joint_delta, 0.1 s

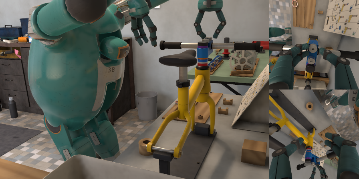R joints 101 54 -47 132 103 -95 -41, 318 -49 391, 16 22 -96, -81 59 0, 58, tips 0 -38 145, 12 37 147, -12 37 147. L joints 117 65 -82 97 -68 93 64, 471 172 385, 0 0 -100, 99 10 0, 26, tips 0 22 145, 12 -21 147, -12 -21 146. Torso joints 463. Base. Camera 743 -920 522, -47 83 -30, 88 47 -6

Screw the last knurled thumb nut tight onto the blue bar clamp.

R500500500500500500500499t500501500i500500500m500500500 L516505478505509487772501t500499500i500500500m500500500 B500500500
